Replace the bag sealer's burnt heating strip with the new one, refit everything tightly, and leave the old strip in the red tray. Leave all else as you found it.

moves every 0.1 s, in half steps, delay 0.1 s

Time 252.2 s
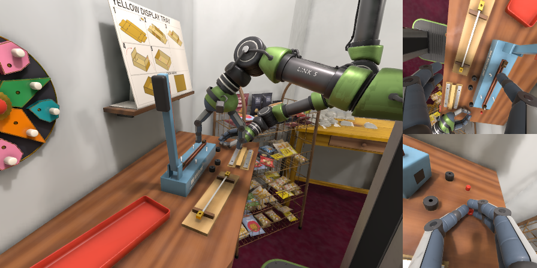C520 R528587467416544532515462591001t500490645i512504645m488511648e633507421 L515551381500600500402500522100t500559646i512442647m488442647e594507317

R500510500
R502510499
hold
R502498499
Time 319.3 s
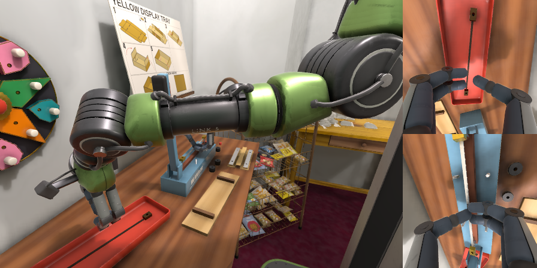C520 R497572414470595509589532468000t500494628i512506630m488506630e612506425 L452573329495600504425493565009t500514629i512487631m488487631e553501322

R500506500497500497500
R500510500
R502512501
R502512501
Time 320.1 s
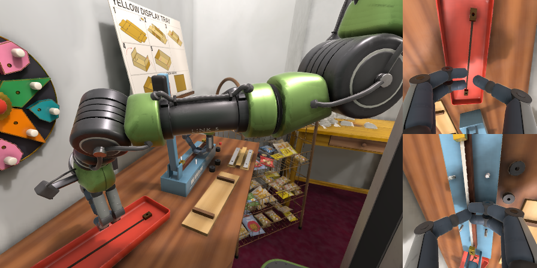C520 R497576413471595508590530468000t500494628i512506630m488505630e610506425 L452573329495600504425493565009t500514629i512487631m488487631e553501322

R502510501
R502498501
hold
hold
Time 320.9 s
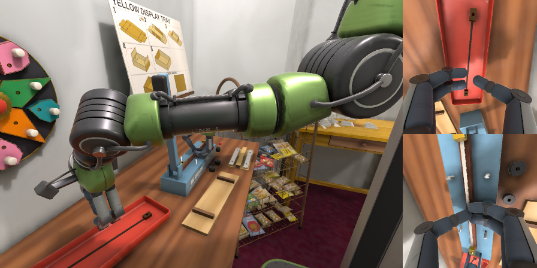C520 R497577413471595508590530468000t500494628i512506630m488505630e610506425 L452573329495600504425493565009t500514629i512487631m488487631e553501322

Rt500501499i500499499m500500499
Rt500497500i500503500m500503500
Rt500492501i500507501m500507501
Rt500491502i500508501m500508501
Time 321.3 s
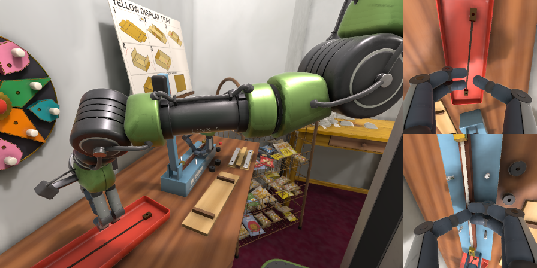C520 R497577413471595508590530468000t500493628i512507630m488507630e610506425 L452573329495600504425493565009t500514629i512487631m488487631e553501322

Ri500507501
hold
Rt500499500
Ri500501500
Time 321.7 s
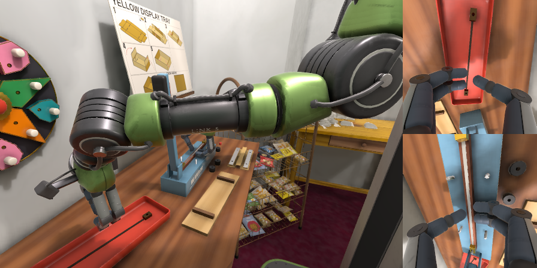C520 R497577413471595508590530468012t500485630i512515631m488514631e610506425 L452573329495600504425493565009t500514629i512487631m488487631e553501322

Ri500499500
Ri500499500
R502496499
R502492499
R502484501
R502478501
R506466505
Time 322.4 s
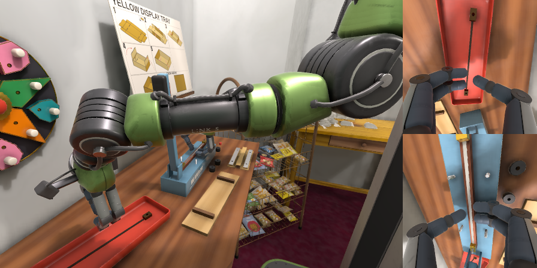C520 R497576413471595508590530468012t500485630i512514631m488514631e610506425 L452573329495600504425493565009t500514629i512487631m488487631e553501322

R507452510498502499500
R520452540496506495500
R537462577495508489500
R555478609491512484500
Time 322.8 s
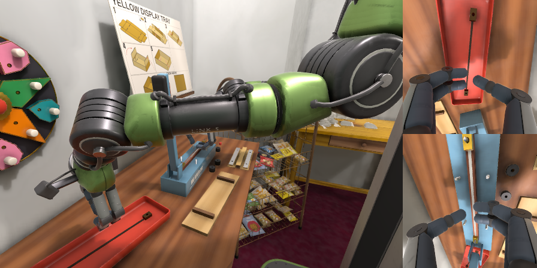C520 R498569415472596507590529467012t500485630i512514631m488514631e613507425 L452573329495600504425493565009t500514629i512487631m488487631e553501322

R562488625488514481500
R566502631488516481500
R566516631490516482500
R564534625495516483500
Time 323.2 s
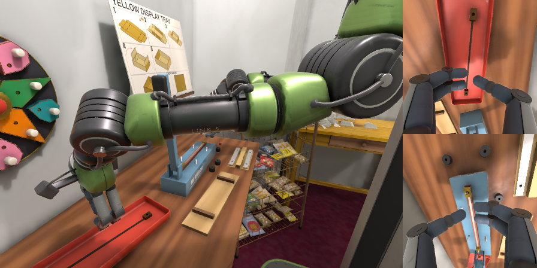C520 R508567435482598503589517458012t500485630i512514631m488514631e619507428 L452573329495600504425493565009t500514629i512487631m488487631e553501322

R562554619497518482500
R560568611497518484500
R556572604497518484500
R550566590498516486500
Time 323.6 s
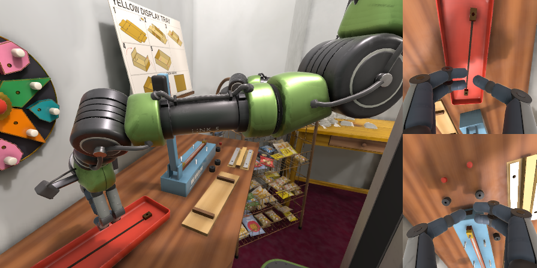C520 R518575456493600500586506449012t500485630i512514631m488514631e621507429 L452573329495600504425493565009t500514629i512487631m488487631e553501322

R539552570499514490500
R528534546500510494500
R515518523
hold
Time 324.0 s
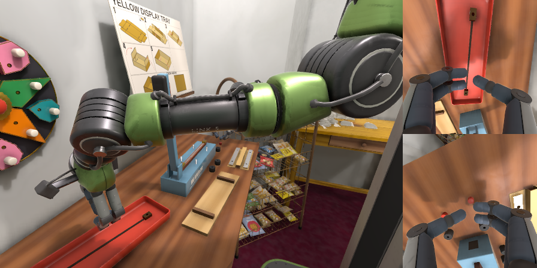C520 R526585469500600499581500442012t500485630i512514631m488514631e619507430 L452573329495600504425493565009t500514629i512487631m488487631e553501322

R502500501502500499500
hold
hold
hold
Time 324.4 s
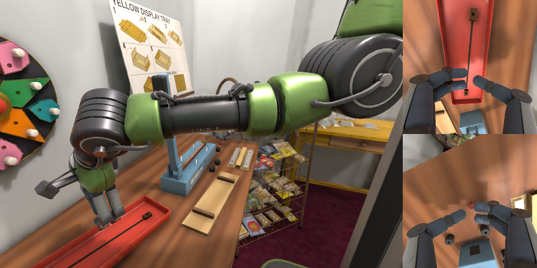C520 R526586470500600500581500441012t500485630i512514631m488514631e619507430 L452573329495600504425493565009t500514629i512487631m488487631e553501322

hold
hold
R499500498
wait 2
R502498499
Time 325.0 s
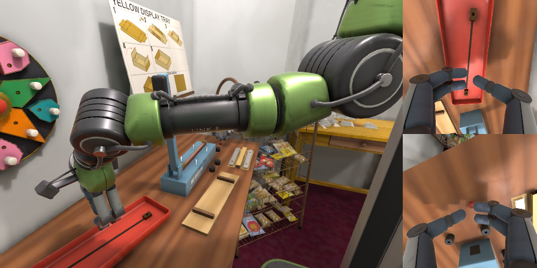C520 R526586470500600500581500441012t500485630i512514631m488514631e618507430 L452573329495600504425493565009t500514629i512487631m488487631e553501322

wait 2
R504510501t500496500i500504500m500504500
R504520501
R504526501t500497500i500503500m500503500
R504524499
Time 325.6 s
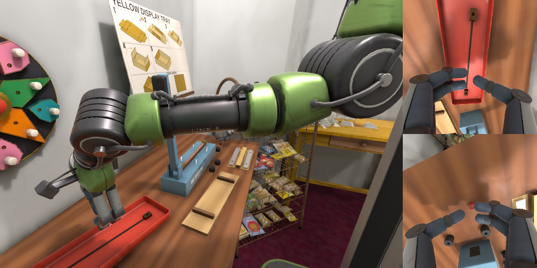C520 R526587470500600500581500441017t500482630i512516631m488516631e618507430 L452573329495600504425493565009t500514629i512487631m488487631e553501322

R502518499
R502514499
hold
hold
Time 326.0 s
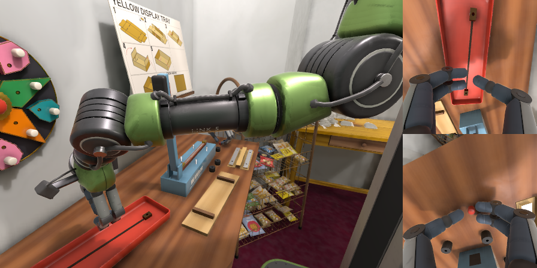C520 R526591470500600500581500441019t500482630i512517631m488517631e617507431 L452573329495600504425493565009t500514629i512487631m488487631e553501322

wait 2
R502500499
R502504499
R502506499
R502508501
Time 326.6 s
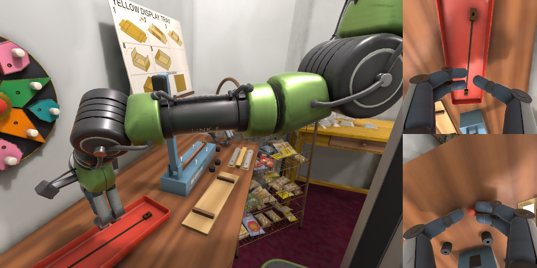C520 R526592470500600500581500441019t500482630i512517631m488517631e617507431 L452573329495600504425493565009t500514629i512487631m488487631e553501322

R502508501
R502508501
R502508499
R502498499
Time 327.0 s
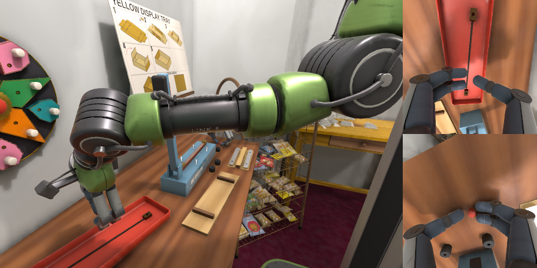C520 R526593470500600500581500441018t500482629i512517631m488517631e617507431 L452573329495600504425493565009t500514629i512487631m488487631e553501322

hold
Rt500498501
hold
hold
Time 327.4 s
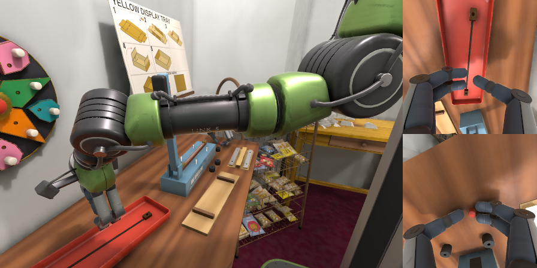C520 R526593470500600500581500441018t500482629i512517631m488517631e617507431 L452573329495600504425493565009t500514629i512487631m488487631e553501322

Rt500499501
Rt500504501i500495500m500495500
Rt500505500
Rt500505500i500495500m500495500
R504500499t500505500i500495500m500495500
Rt500505500i500495500m500495500
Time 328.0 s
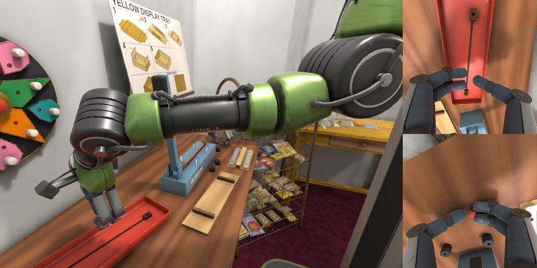C520 R526593470500600500581500441011t500485630i512513631m488513631e617507431 L452573329495600504425493565009t500514629i512487631m488487631e553501322

Rt500505500i500495500m500495500
Rt500501500i500495500m500494500
R502500501t500501499i500499499m500499499
Rt500503498i500498498m500498498
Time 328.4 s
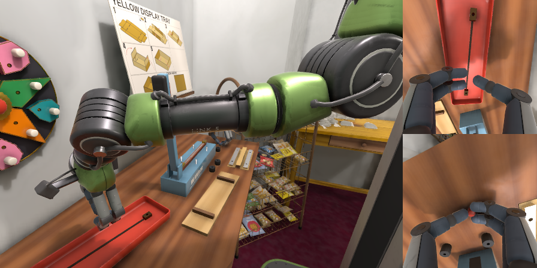C520 R526592469500600500581500441003t500489630i512509632m488508632e617507431 L452573329495600504425493565009t500514629i512487631m488487631e553501322

Rt500504497
Rt500505497i500497498m500497498
Rt500504498
hold
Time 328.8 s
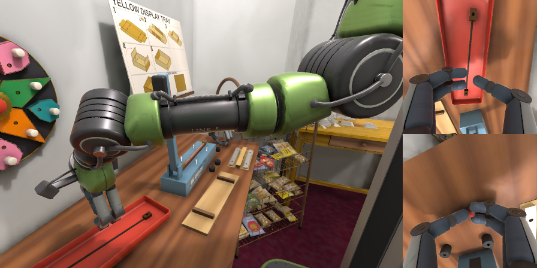C520 R526593470500600500581500441002t500490629i512509630m488509631e617507431 L452573329495600504425493565009t500514629i512487631m488487631e553501322

hold
R502496499
R502492499
R501478498
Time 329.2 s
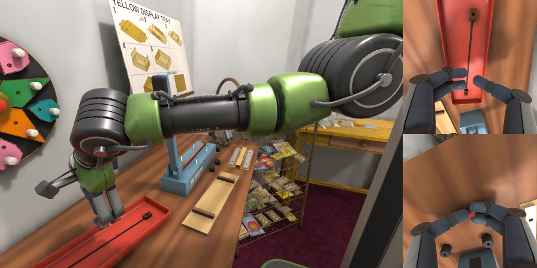C520 R526592470500600500581500441002t500490629i512509630m488509631e617507431 L452573329495600504425493565009t500514629i512487631m488487631e553501322

R498456494500498500500
R491434476500494500500
R475418445498486499500
R460414416498478499500
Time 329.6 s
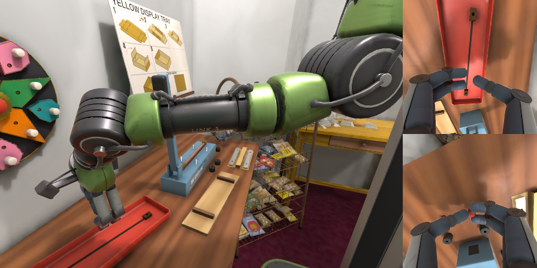C520 R525585467500600500582500443002t500490629i512509630m488509631e618507430 L452573329495600504425493565009t500514629i512487631m488487631e553501322

R447418393495474497500
R444428381495472497500
R439440372498474499500
R438454368498476499500
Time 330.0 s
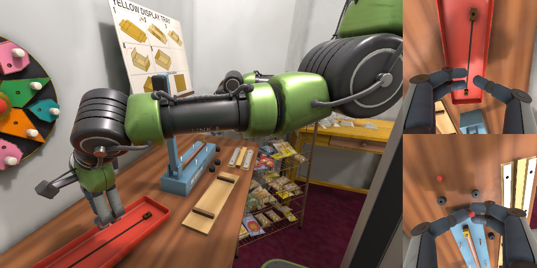C520 R516571449502600498590498456002t500490629i512509630m488509631e617507430 L452573329495600504425493565009t500514629i512487631m488487631e553501322

R437468364498480501500
R436480362500482500500
R436488361501484502500
R434492361501484502500
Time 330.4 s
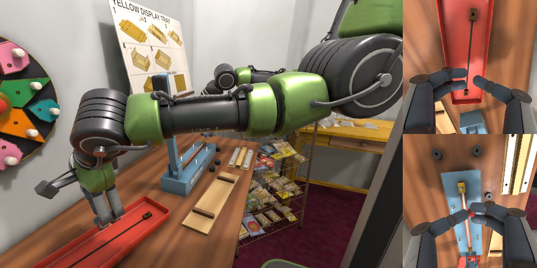C520 R505566426502600499594498467002t500490629i512509630m488509631e608506428 L452573329495600504425493565009t500514629i512487631m488487631e553501322

R436494361501484502500
R436498362501482502500
R437502366499484502500
R448514386499486502500
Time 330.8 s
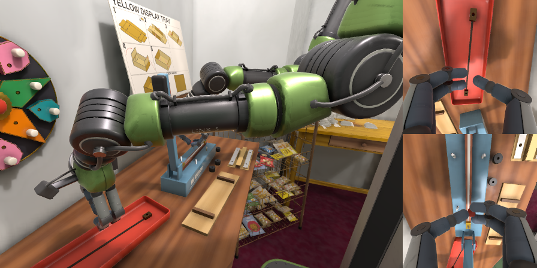C520 R493566402502600500597499477002t500490629i512509630m488509631e595502421 L452573329495600504425493565009t500514629i512487631m488487631e553501322

R467532422499490502500
R484538459
hold
hold
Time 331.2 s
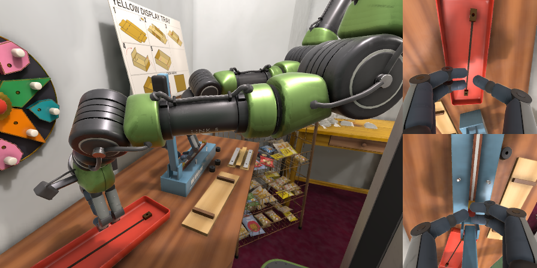C520 R487571389501600500598499482002t500490629i512509630m488509631e584497414 L452573329495600504425493565009t500514629i512487631m488487631e553501322

hold
R502500501
R502500501
hold
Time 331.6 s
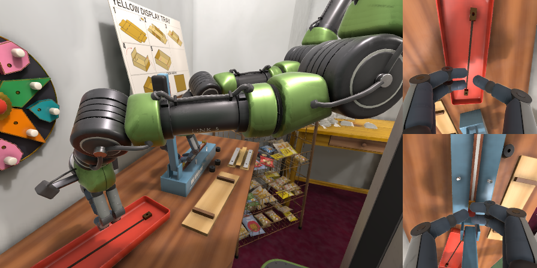C520 R487572389501600500598499482002t500490629i512509630m488509631e584497414 L452573329495600504425493565009t500514629i512487631m488487631e553501322

R502502501
R502504501
R502506501
R504508501
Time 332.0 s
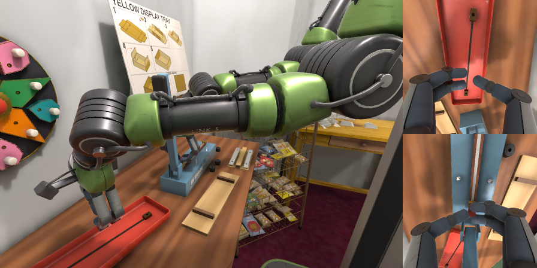C520 R487572389500600500598500482002t500490629i512509630m488509631e584497414 L452573329495600504425493565009t500514629i512487631m488487631e553501322

R504508501
R504508501
R502508501
R502510501
